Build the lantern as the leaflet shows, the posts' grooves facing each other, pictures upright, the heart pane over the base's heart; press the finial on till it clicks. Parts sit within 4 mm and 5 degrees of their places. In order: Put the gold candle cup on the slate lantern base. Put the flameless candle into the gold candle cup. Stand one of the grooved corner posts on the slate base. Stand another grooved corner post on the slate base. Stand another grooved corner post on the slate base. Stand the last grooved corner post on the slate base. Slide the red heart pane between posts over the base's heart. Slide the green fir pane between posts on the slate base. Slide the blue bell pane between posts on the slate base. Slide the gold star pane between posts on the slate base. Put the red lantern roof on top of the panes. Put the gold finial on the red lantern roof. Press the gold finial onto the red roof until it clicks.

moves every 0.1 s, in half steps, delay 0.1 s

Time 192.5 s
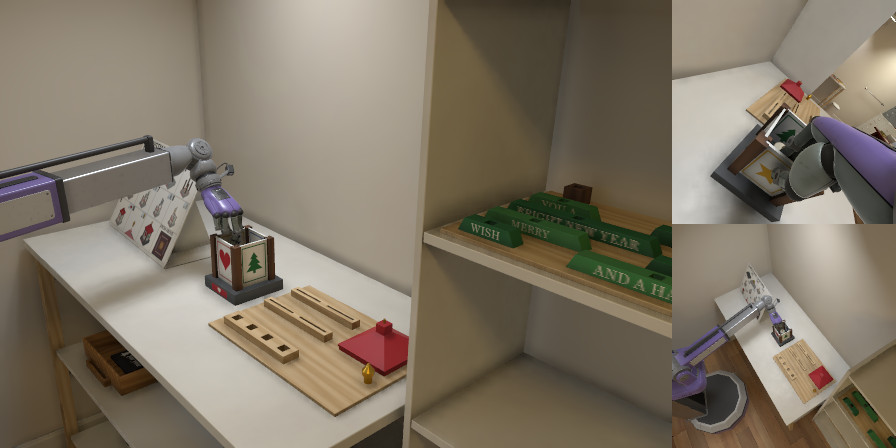C521 R436647610504600497567495426003t516538622i525556622m508556623r493529564l483530556e396599610

Rr501500500
Rt500495500i500505501m500505500r500500501l500500501
Rt500493500i499508502m500507500r499501505l500501505
Rt499495500i499506501m499506500r499501505l500499507
Rm499503500l500501507
Rr499501507
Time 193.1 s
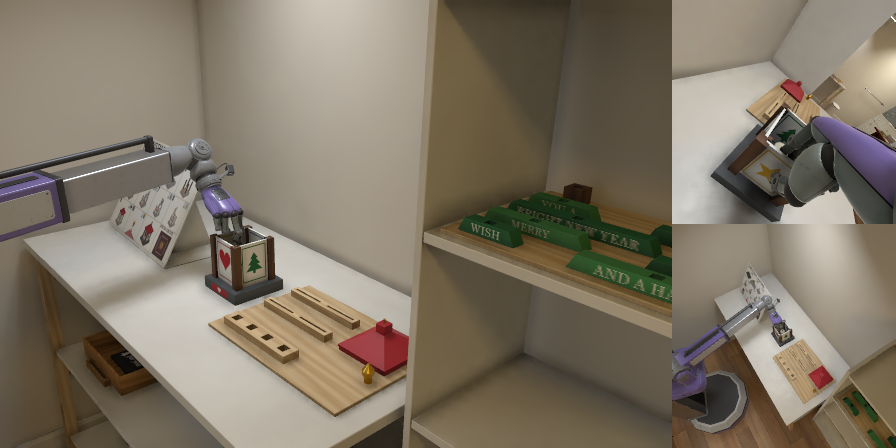C521 R436647610504600497567495426015t515532622i524563623m507562623r492529569l483530561e396599610

Rr499501507l500501503
Ri500499500r499501506l500501502
Rr500501503l500501506
hold
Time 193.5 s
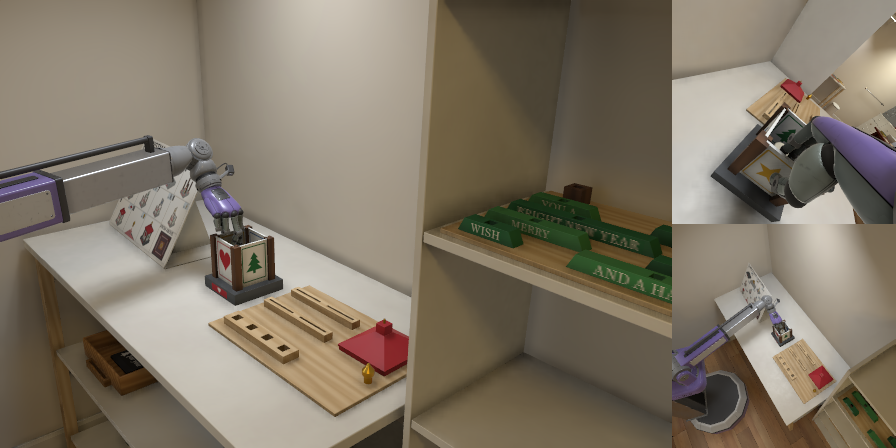C521 R436647610504600497567495426016t515532622i524564623m507563623r491530577l482531565e396599610

hold
R500468498
R500440498
R500426496
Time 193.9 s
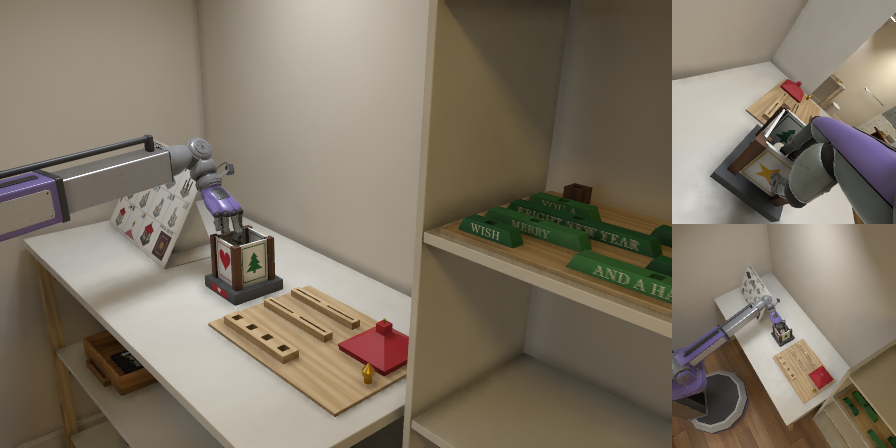C521 R436645610504600497567495426016t515532622i524563623m507563623r491531579l482532570e396598610

R500430496
R500456498
R498482498
hold
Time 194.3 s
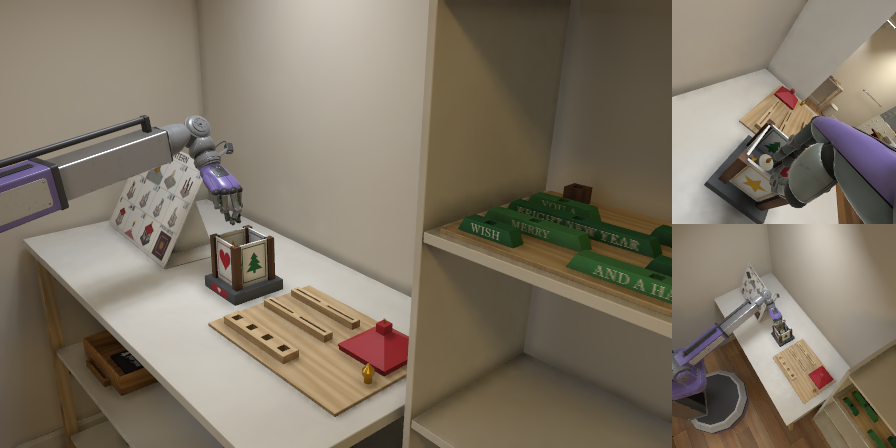C521 R436632610504600497567495426016t515532622i524563623m507563623r491531579l482532570e397586610

hold
hold
Rt500499501i500503501
Rt500491502i499513501m499494497
Rt500476503i497526500m498484487
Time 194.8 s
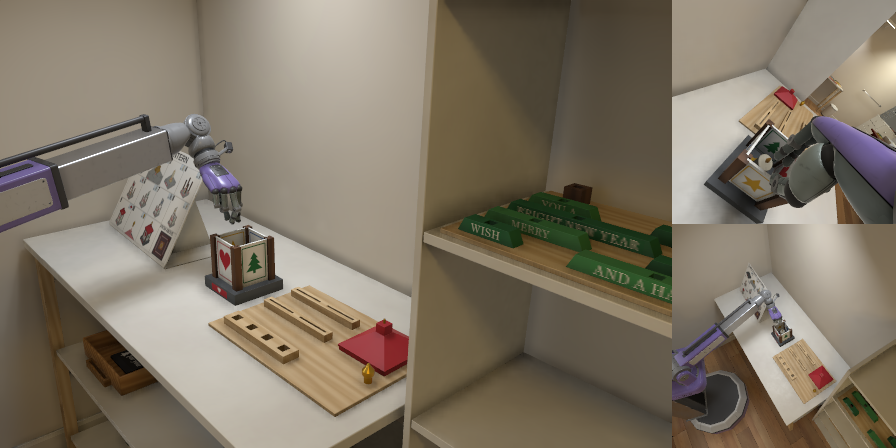C521 R436632610504600497567495426018t515531622i524565623m507563623r491531579l482532570e396586610

Rt500467500i494533496m499479474
Rt500469498i494527495m501483472
Ri495515496m501490482
Rt500491498m501495492
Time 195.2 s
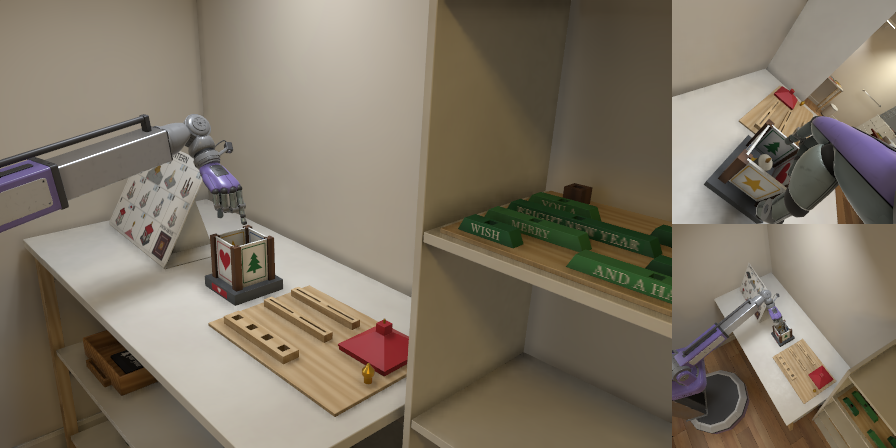C521 R436632610504600497567495426059t515495623i517600620m506540594r491531579l482532570e396586610

Rm500498494
Rm500499496
R509494489500496500500t500503500i500497501
R523490475498488502500t500507500i500494502
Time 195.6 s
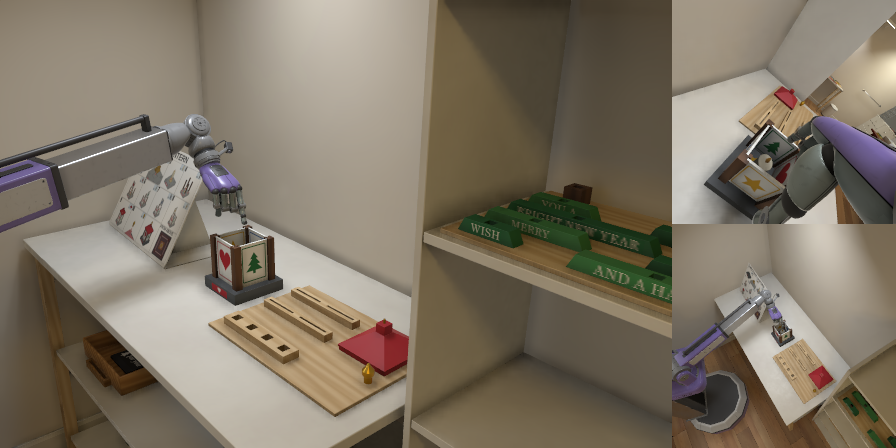C521 R436632610504600497568495426064t515490622i516603619m506537587r491531579l482532570e396586610

R542492457495478507500t500510500i499491502
R556498445493470509500t500510500i499490502
R565504436491468509500t500510500i500491502
R569508432489466507500t500511500
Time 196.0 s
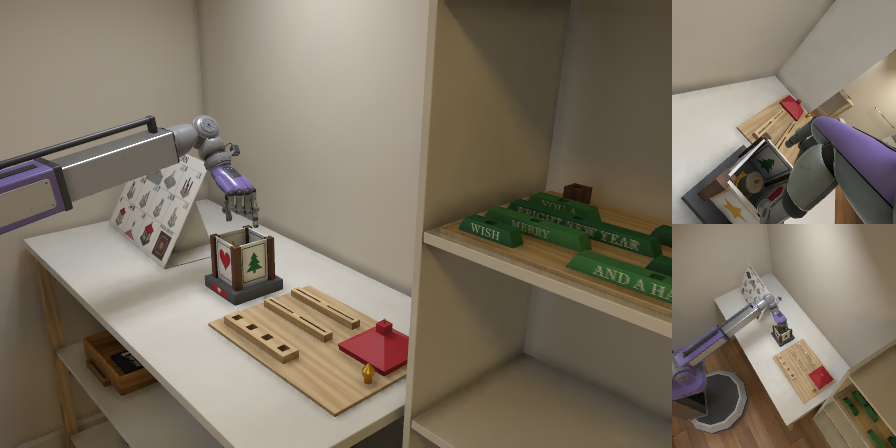C521 R445632601500600493579496439047t515502622i515592621m506536587r491531579l482532570e403585602

R569510432489464507500t500510500i500494501
R569512432489464505500t500508500i500493501
R569514432489466505500t500506500i500491501
R567514434489466505500t500504500
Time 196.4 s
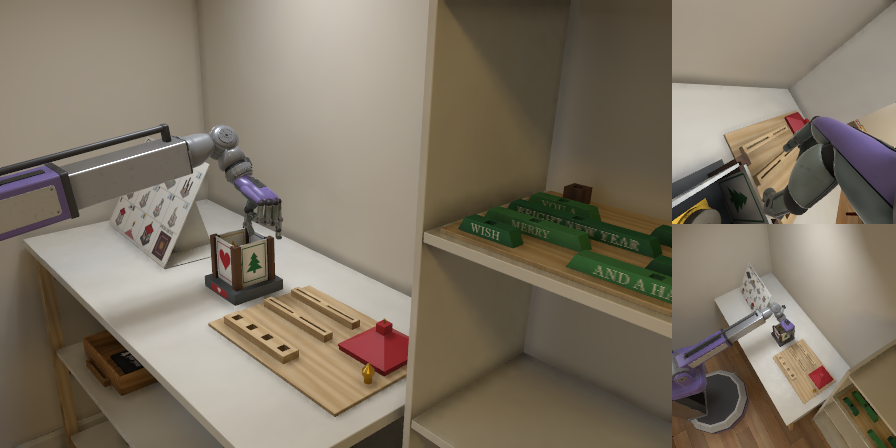C521 R460634587497599484592497461031t515514622i515584623m506536587r491531579l482532570e414587588

R567512432488466503500t500504500i500498500
R567512432486464502500t500504500
R567512432486464502500t500499500
R567514432486466502500t500499500
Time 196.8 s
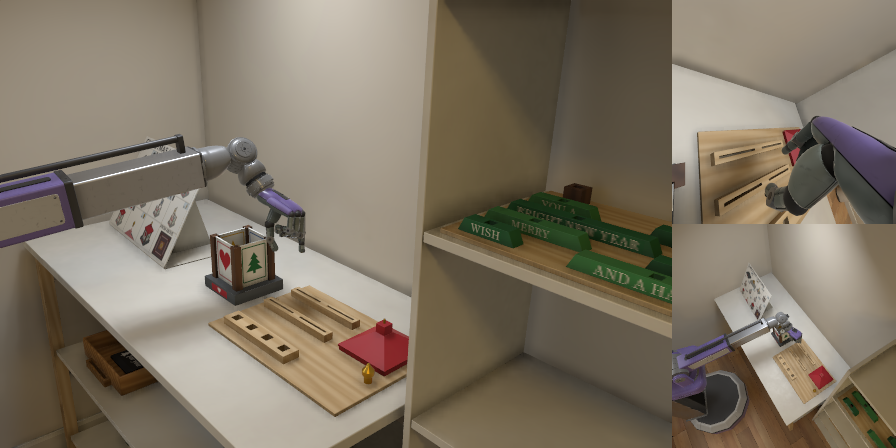C521 R475638573499596474599498486024t515519622i515580623m506536587r491531579l482532570e425591574

R567514432486466500500t500501500
R567514432486464500500t500499500i500504500
R567514432488464499500t500504499i500498500m500500499r500500498l500500499
R567512432488466497500t500499500i500503500r500500499l500500501
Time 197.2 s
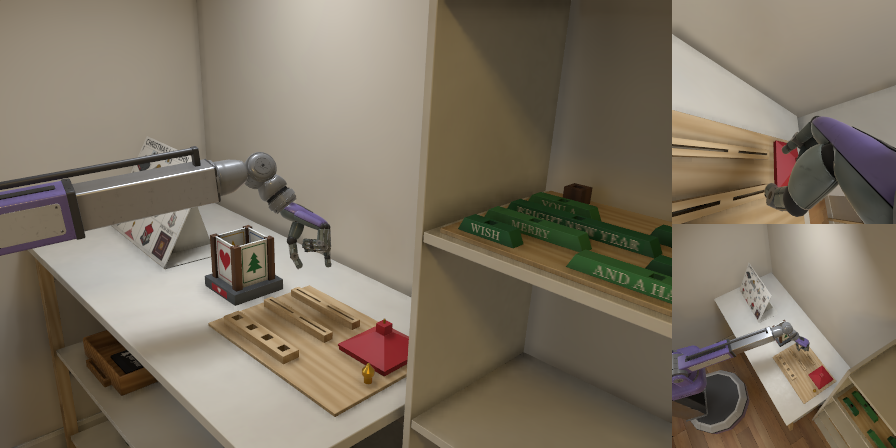C521 R489641559505593464599499512026t515518622i515582623m506536587r491531579l482532570e436594561

R565512432487466495500t500502500i499499500
R565514432487466495500i499498500
R565514432487464495500i500498500m500500501
R565514430487464493500
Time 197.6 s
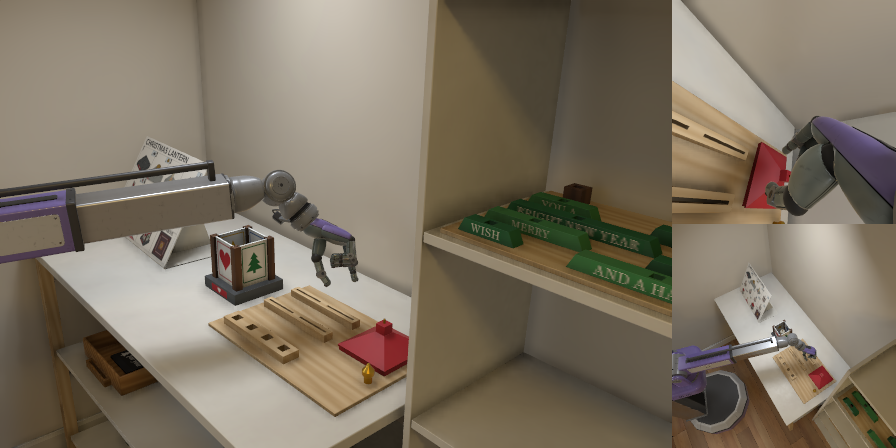C521 R504644545516589458593500536023t515520622i515580623m506536586r491531578l482532570e446598546

R565514430487466493500
R565514430487466493500
R558512439489468493500
R547508449493474493500t500504499i500499500m500500499l500501500
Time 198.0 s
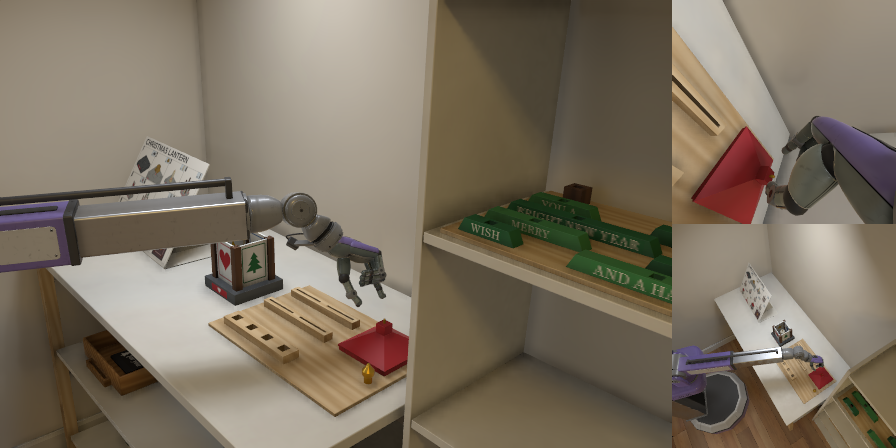C521 R518647531531584456582501558023t515520622i515580623m506536587r491531578l482532570e456602530

R530504464495484494500t501511497i501491500m500498496r500499496l501500497
R514502482498492496500t500499500i500502500m500500499r500500499l500501501
Ri500502500m500501501r500500501
Ri499500500m500501502
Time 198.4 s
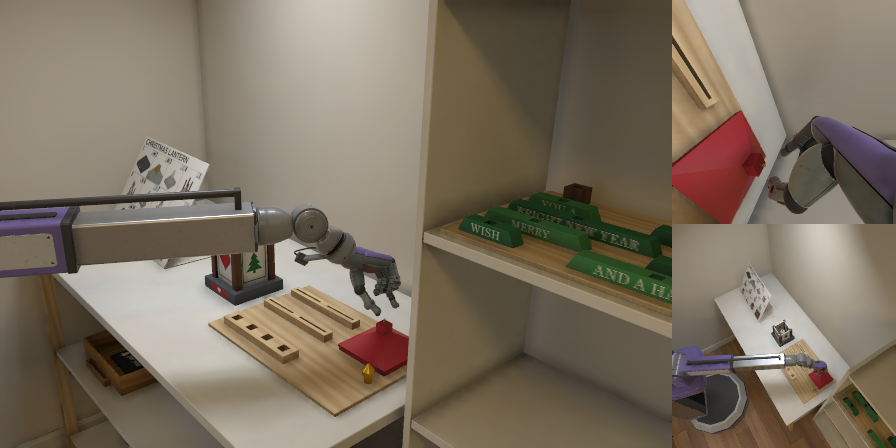C521 R524648525538582457575500566017t515524621i516577623m506536585r491531577l482532569e461605521

Rt500497500i500492499r500500499l501500500
Rt501506498i501485498m500498496r500499496l501499497
Rt500500501i500507500m500500501r500500499l501500500
R498498500t500498501i499509501m500500501r500500501
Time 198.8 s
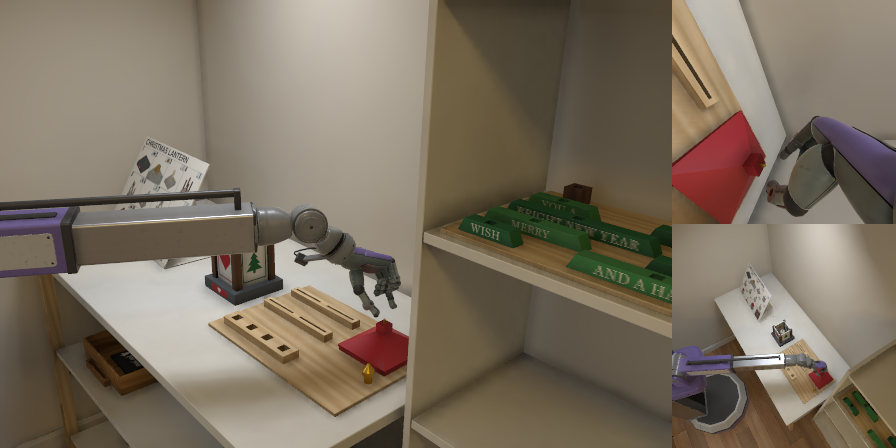C521 R524648525538582457575500566013t515523621i516568622m506535585r492531576l482532569e461605521

R498498502i499505500m500501502
Rt500499500l500500501
hold
hold
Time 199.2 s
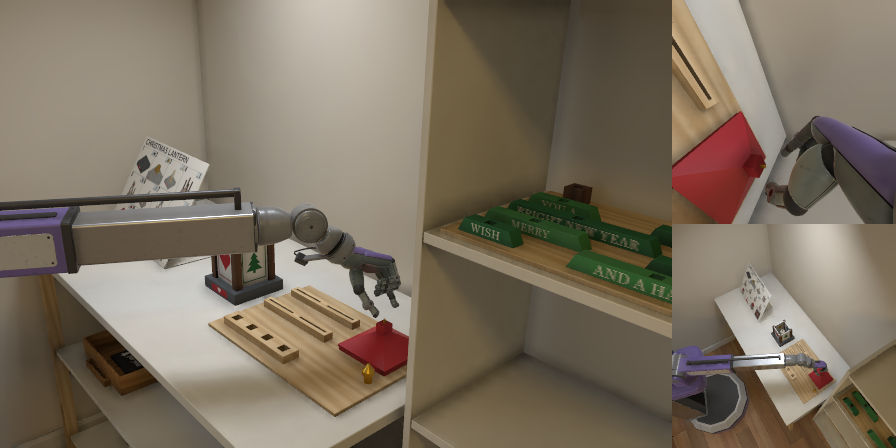C521 R524648526538582457575500566020t515520622i515575623m506536587r492531578l482532570e461605522

hold
R498514498
R496532498
R496538498
R496532500
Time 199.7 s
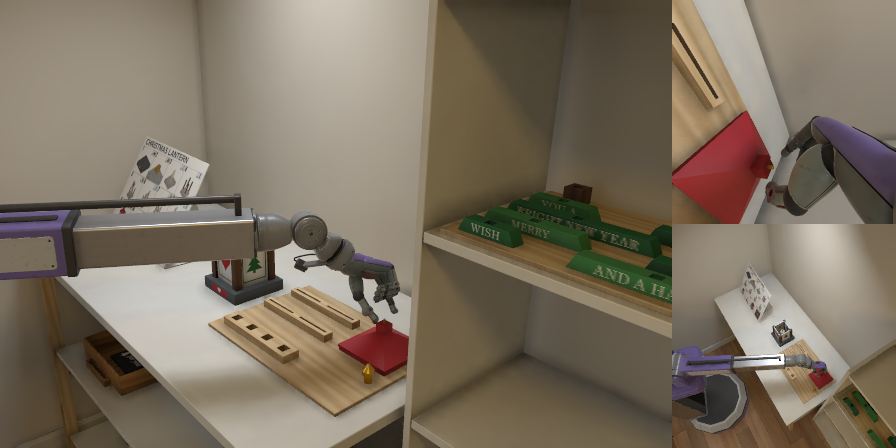C521 R524653526538582457575500566020t515520622i515575623m506536587r492531578l482532570e461608522

R498524500502498500500
R498518498
R498510498
R498502498
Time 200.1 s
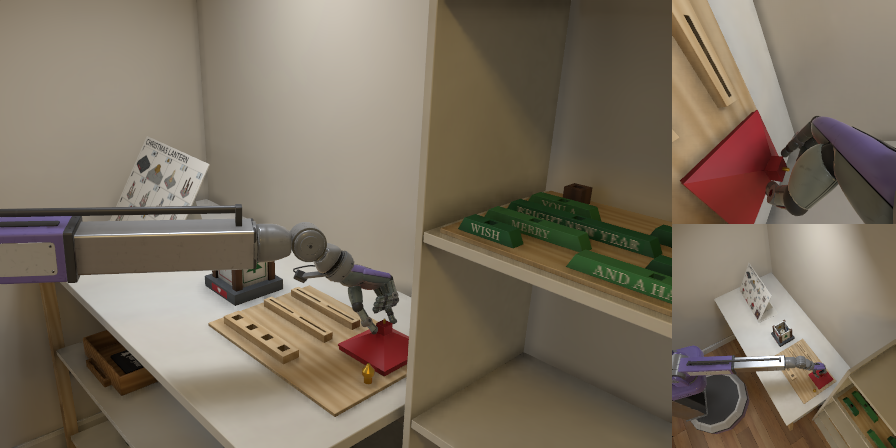C521 R523658526538582458575500567020t515520622i515575623m506536587r492531578l482532570e461613521

hold
Rt500502500
Rt500505500i500497500
hold
Rt500504500i500497500
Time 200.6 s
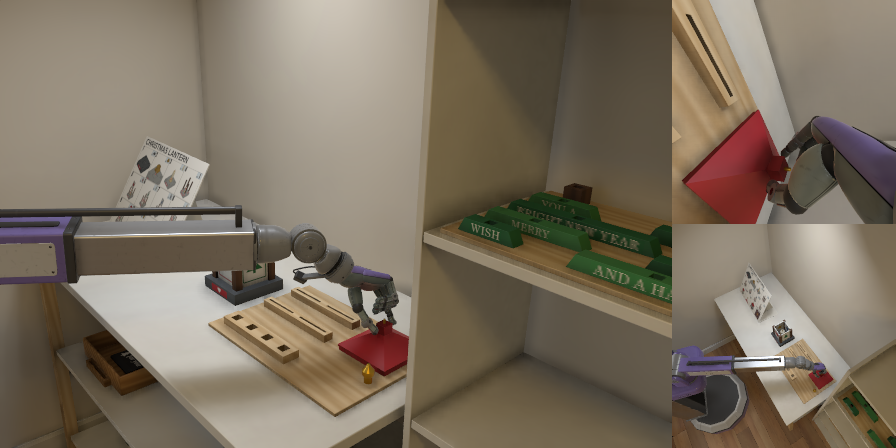C521 R523658526538582458575500567016t515523622i515573623m506536587r492531578l482532570e461614521

Rt500504500i500498500
Rt500504500i500498500
Rt500504500i500498500
Rt500504500i500497500
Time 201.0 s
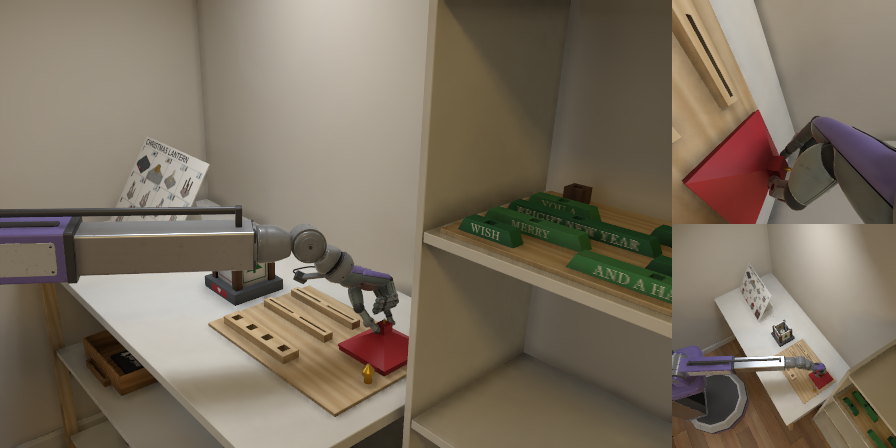C521 R523658526538582458575500567010t515528622i515570623m506536587r492531578l482532570e461614521

Rt500504500
Rt500499500i500497500
Ri500497500
Ri500496500
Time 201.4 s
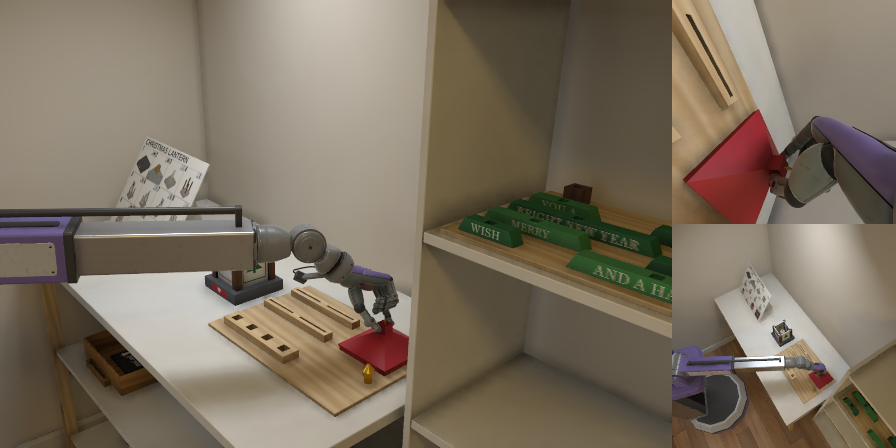C521 R523658526538582458575500567007t515529622i515568623m506536587r492531578l482532570e461614521

Rt500507498i500495499m500500499r500500499
Rt501515496i502489498m500498496r500499496l501500497
R498496498t502520493i503484496m500498496l502499496
R498488500t502518494i503483496m500498496r500499496
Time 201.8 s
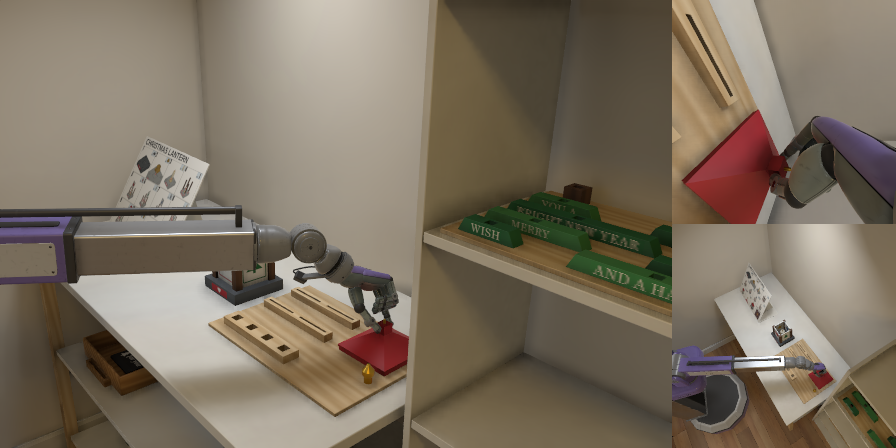C521 R523658526538582458575500567004t515531622i516565623m506535585r492531576l482532568e461614521

R500480500i502482495m500498496r500499496l502499496
Rm500498496r500499496l501499496
R498492498m500499496r500499496l501499496
Ri503483496m500499496r500499496l501500496
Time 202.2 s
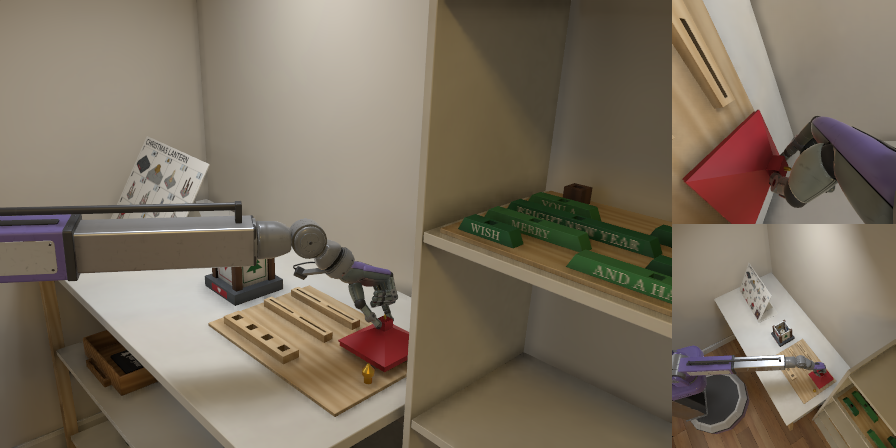C521 R523656526538582458575500567002t516531622i515565622m506533580r492529572l483530563e461612521

Rm500499496r500499496
Rm501499496r500499496l500500498
R494486503m501499496r500499496l500500498
R489466509
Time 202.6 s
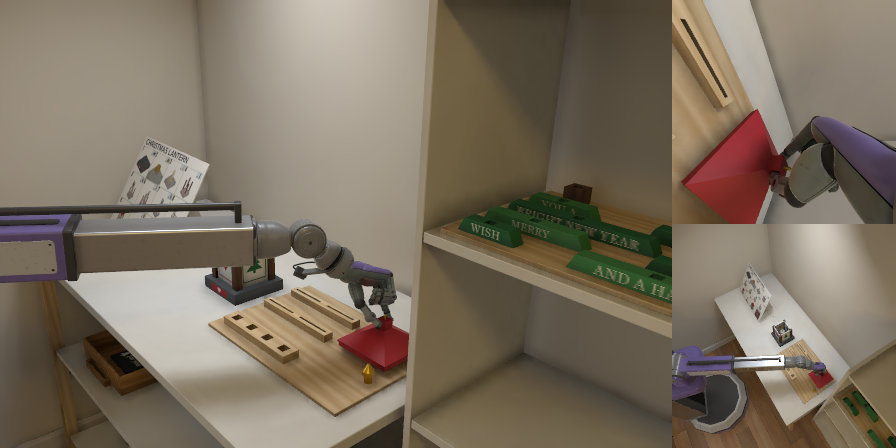C521 R523656526538582458575500567002t516532622i516565623m507532575r492528568l483530559e461612521

R474448523m500500497r500500497l500501499
R454440541
R438444555
R429450564m500501498r500501498l501500500
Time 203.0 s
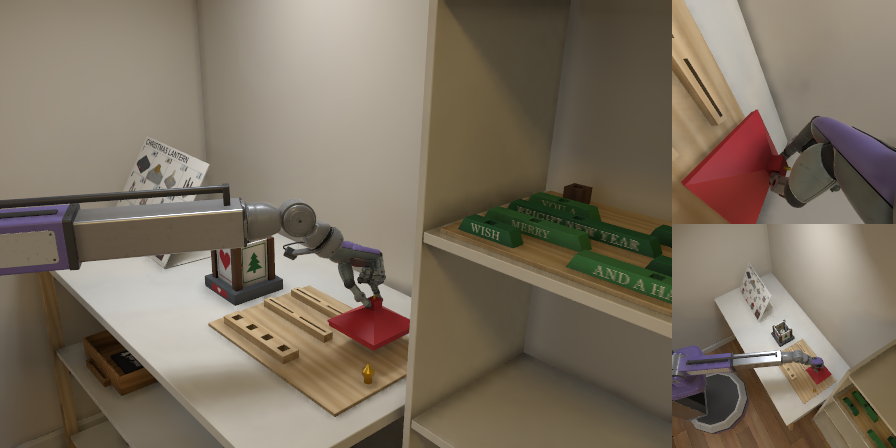C521 R516646532538582458575499567002t516532622i516565623m507532572r492528565l483531557e456604525

R423456571498502500500
R422458573
R423460571
R421464571
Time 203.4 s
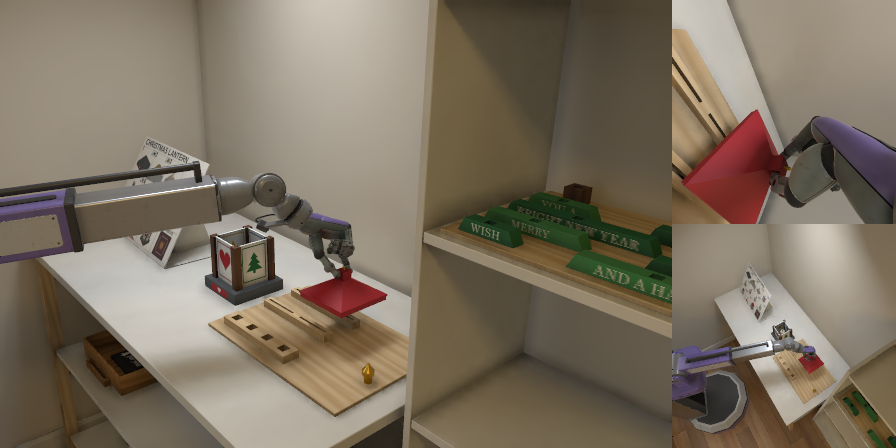C521 R501637547538582457575500566002t516532622i516565623m507533570r492529565l483531557e441596538

R421464571
R421464571
R421464571
R421462571
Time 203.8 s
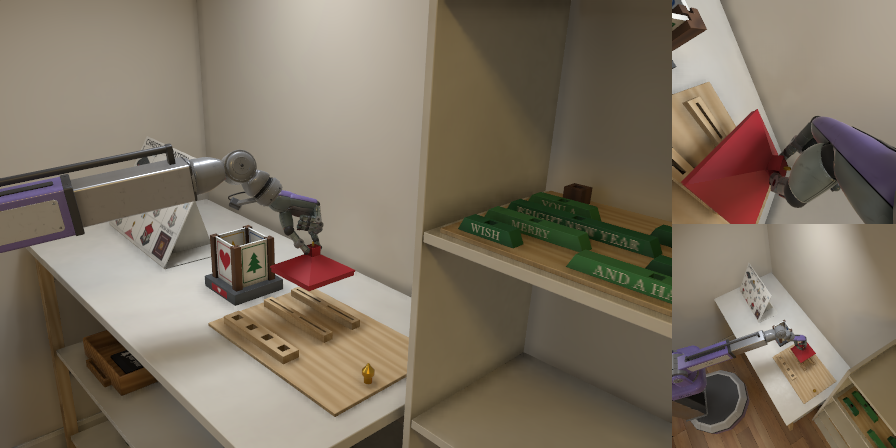C521 R484630562538582457575500566002t516532622i516565623m507533570r492529565l483531557e426590550

R423464571
R423462571
R421462571
R421464571500502502500
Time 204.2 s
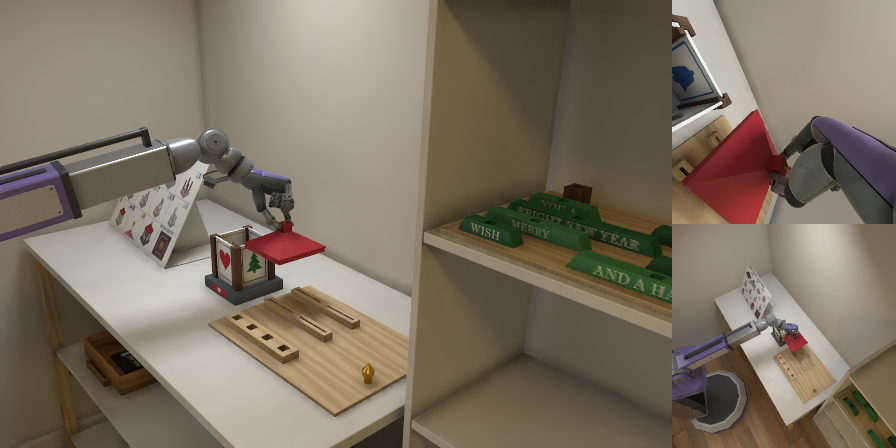C521 R468622577538582456575500566002t516532622i516565623m507533570r492529565l483531557e411584563

R421468571
R421474571
R427486566500500500500
R436500557
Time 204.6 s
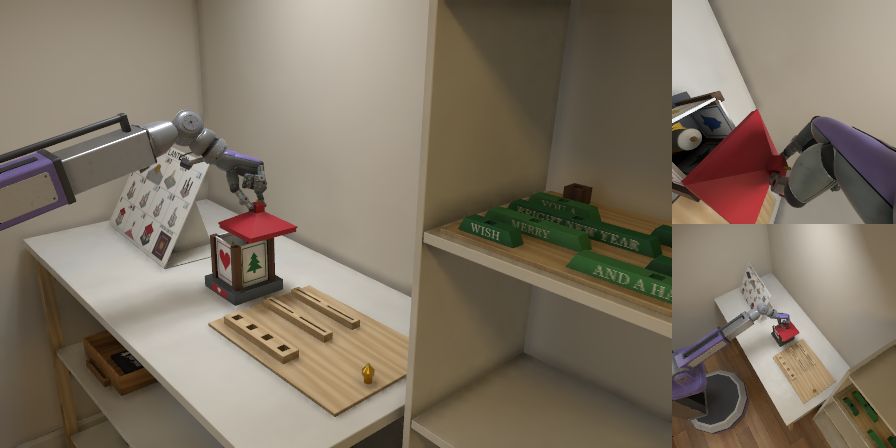C521 R452617593537582456576500565002t516532622i516565623m507533570r492529565l483531557e397579576

R452516542
R472526523
R487528509
R494524503
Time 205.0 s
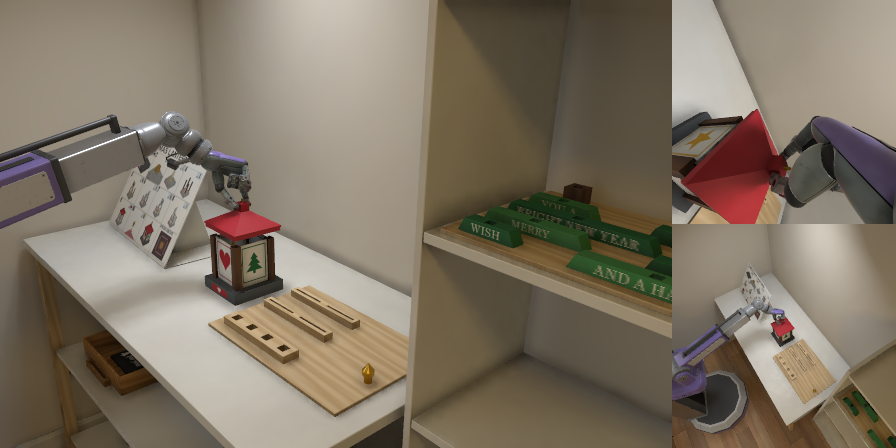C521 R443621601537582456576500565002t516532622i516565623m507533570r492529565l483531557e389581584

R498514498
hold
R500500498
Rt503517494r499500498
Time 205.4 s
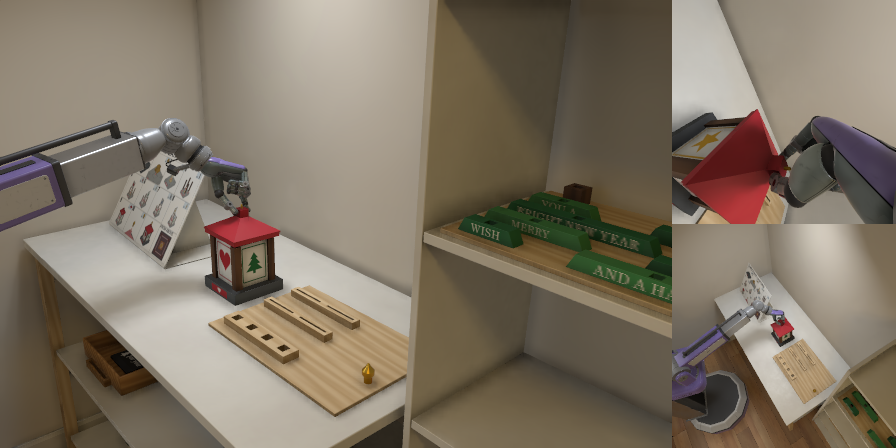C521 R443624601537582456576500565002t516532622i516565623m507533570r492529565l483531557e388585584

hold
hold
hold
R500496496
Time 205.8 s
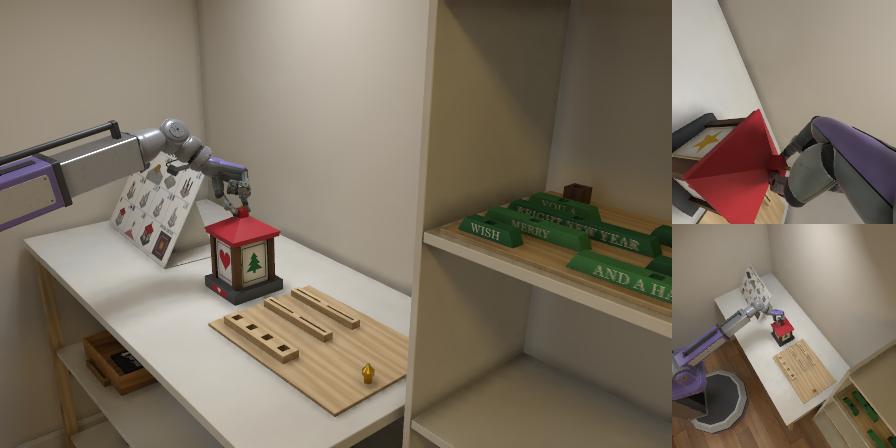C521 R443624601537582456576501565002t517532622i516565623m507533570r492529564l483531557e388585585

R499496494
hold
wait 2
R498500498
R496500500
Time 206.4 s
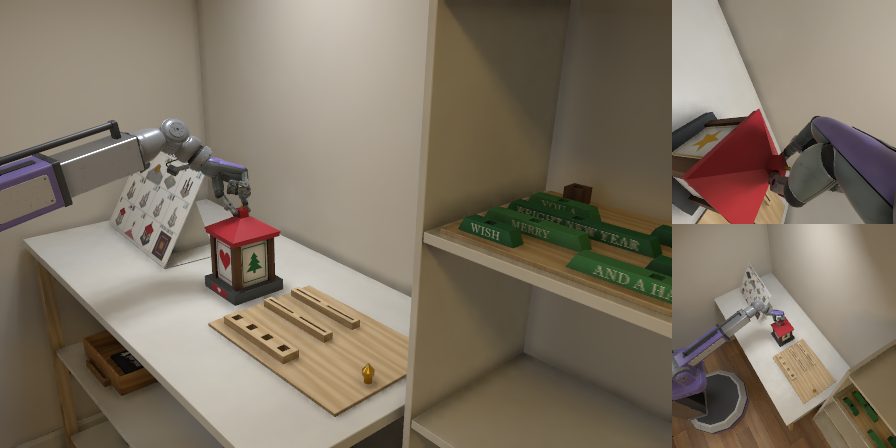C521 R443624601537582456576500565002t517532622i516565623m507533570r492529564l483531557e388585584

R496500500
hold
hold
hold
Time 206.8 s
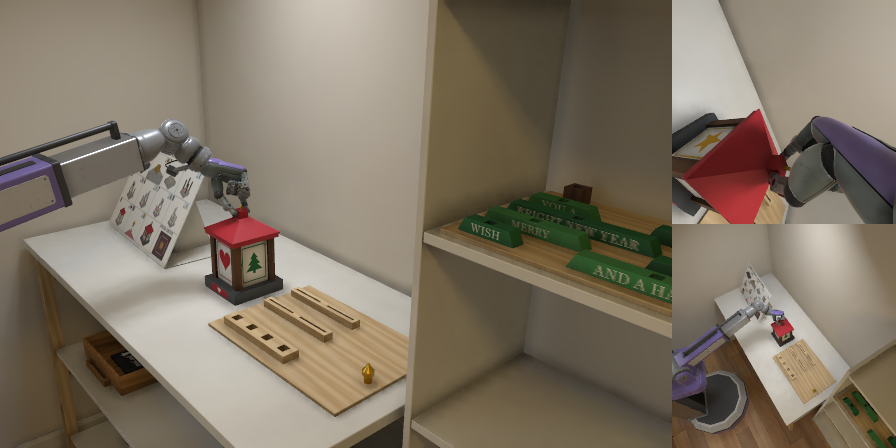C521 R443625601537582456576501565002t517532622i516565623m507533570r492529564l483531557e388585585

R498500496
R498502496
R498504496
R500506496
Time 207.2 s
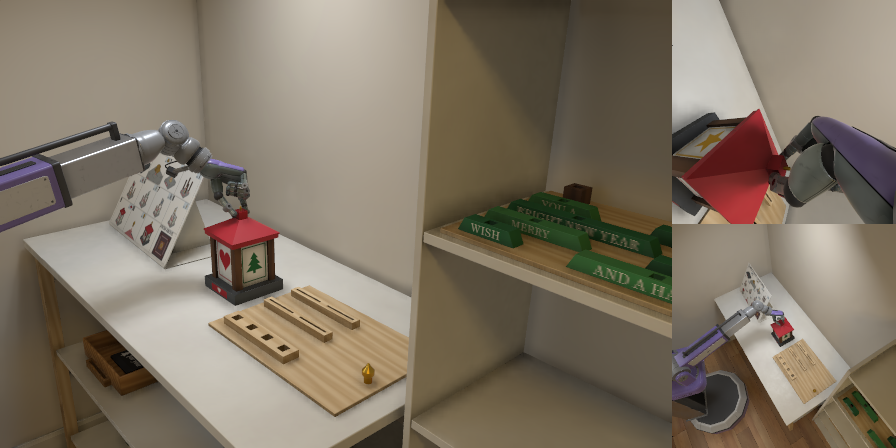C521 R442625601537582456576501565002t517532622i516565623m507533570r492529564l483531557e388585584

R500506498
R500506498
R498506498
R500506498
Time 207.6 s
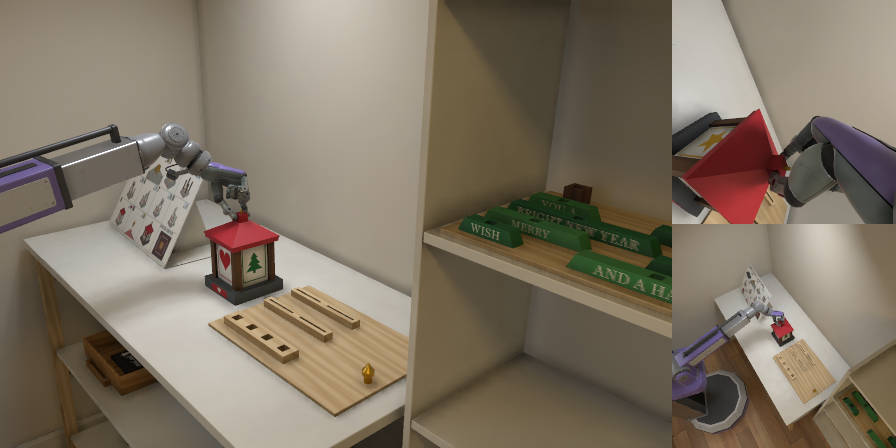C521 R442627601537582456576501565002t517532622i516565623m507533570r492529564l483531557e388587584

R500502498
hold
hold
Rt501508497i501491498r500500499
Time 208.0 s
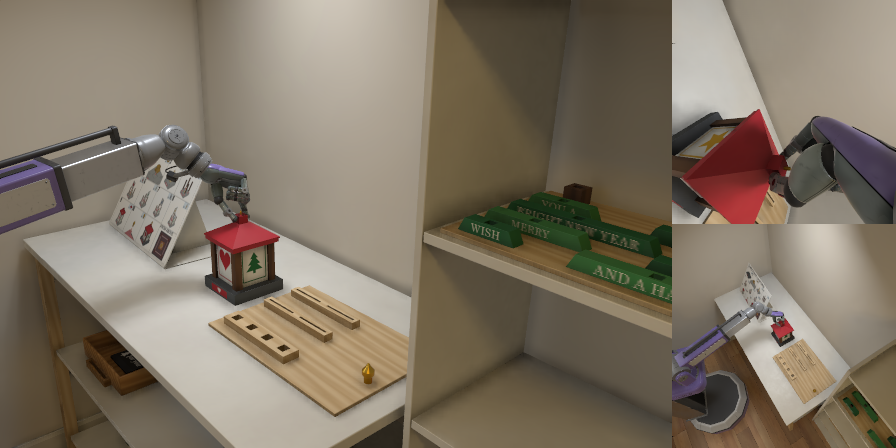C521 R442628601537582456576500565002t516532622i516565623m507533570r492529564l483531557e388588584

Rt501500500i501500500r500500499l500500499
Rt500499500i500501500r499500500l499500500
Rr499500500l500500501
Rt500499500i500501500r500500501l501500501
Ri500501500r501500500l501500500
Rt500495500i500505500m500500501l501500501
Rt499494500i499505500m500502505r500500503l500499505
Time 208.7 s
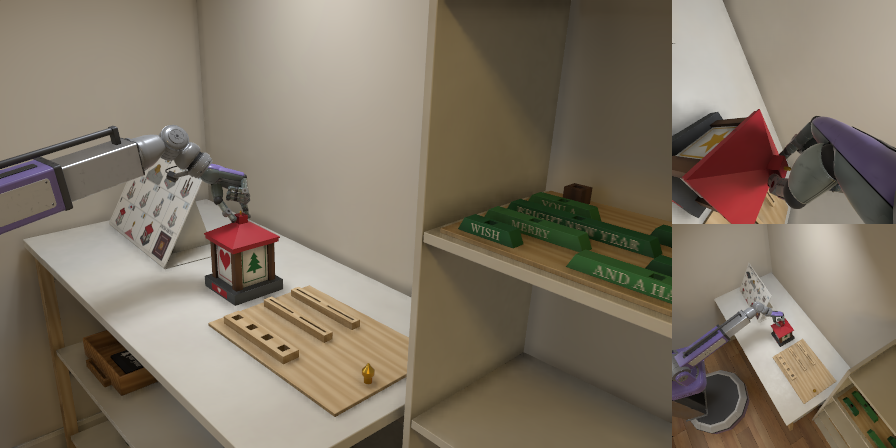C521 R442628601537582456576501565006t516529622i516568623m507533570r492528565l483531557e388588584

Rm499501510r499502507l500500509
Ri499501500m499501507r499502508l500500506
Rm499502510r499501505l499503506
Rr500500504l500502506
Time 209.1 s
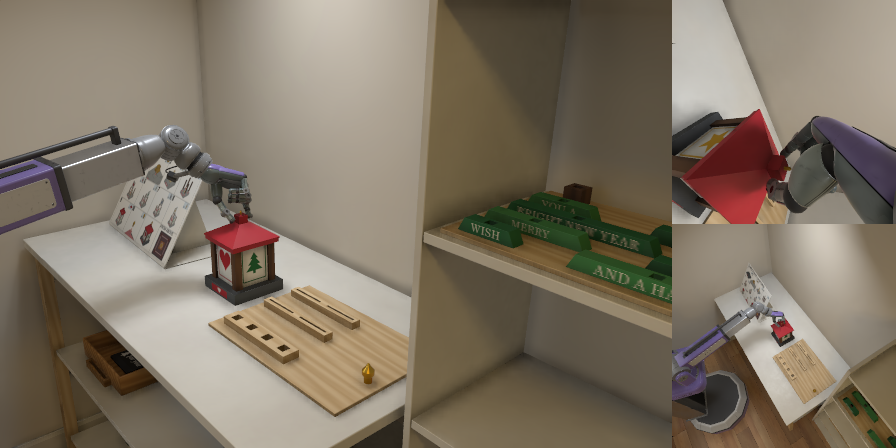C521 R442628601537582456576501565014t516523622i515572623m507534578r492530572l483530563e388588584

Rm500501505r500501503l500501506
Rm500501503r500501503
hold
R500496496l500501501
R503478492
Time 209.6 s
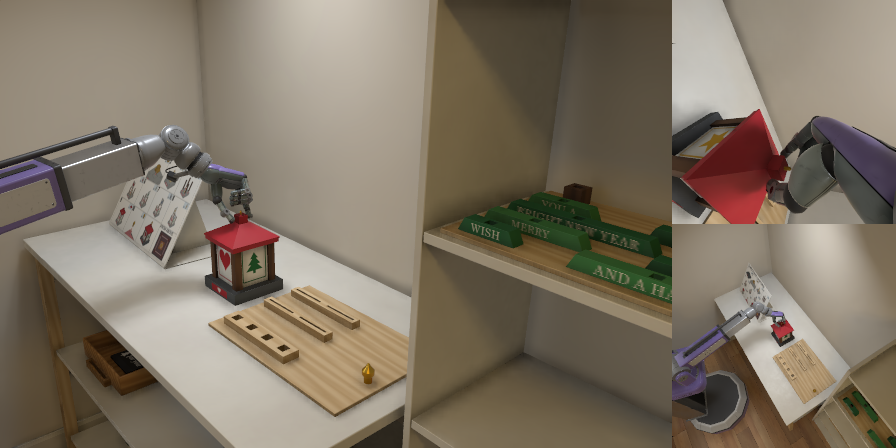C521 R442628601537582456576501565016t516523622i515572623m506536586r491531578l482532570e388588584

R510464481500496500500t500498500i500502500
R529470453500490500500
R548488424500484500500
R560502407500482500500
